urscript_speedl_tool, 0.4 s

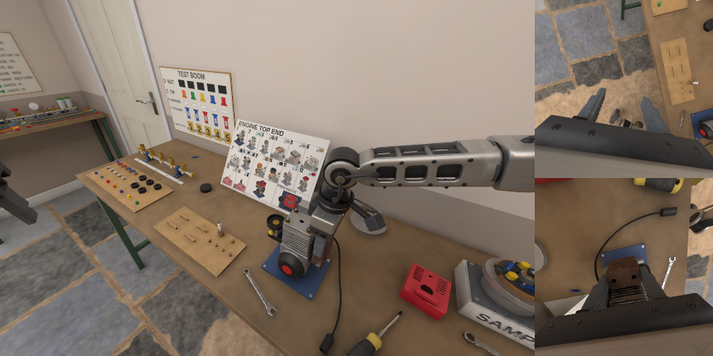R 135 395 319, 0 100 1, -57 1 -82, 53. L -414 228 220, -15 95 26, 89 1 46, 62. Base. Camera 542, 0 55 83, 100 0 0

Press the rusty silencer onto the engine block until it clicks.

speedl(in_tool([0.001, -0.001, 0.023, 0.00, 0.00, 0.00]), a=5) # right
rq_move(156) # right
speedl(in_tool([0.000, 0.000, 0.000, 0.00, 0.00, 0.00]), a=5) # left
rq_move(112) # left
set_base([0.000, 0.000, 0.000])
